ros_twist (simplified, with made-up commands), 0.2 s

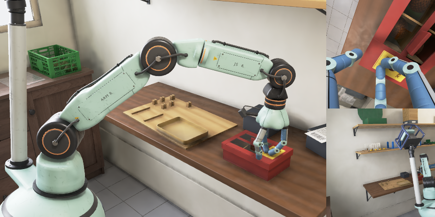R 443 -404 86, -8 2 -100, 100 -2 -8, 26, tips 0 -44 147, 8 5 145, -8 4 145. Base. Camera -412 -925 675, 59 70 -41, 75 -66 -5

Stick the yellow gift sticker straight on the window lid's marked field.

twist: {linear: {x: -0.003, y: -0.001, z: -0.024}, angular: {x: 0.00, y: 0.00, z: 0.00}}
gripper: {position: 0.026}
thumb: {thumb_x: 0.000, thumb_y: 0.000, thumb_z: 0.000}
index: {index_x: 0.003, index_y: -0.001, index_z: 0.006}
middle: {middle_x: 0.000, middle_y: 0.000, middle_z: 0.000}
cmd_vel: {linear: {x: 0.000, y: 0.000}, angular: {z: 0.00}}
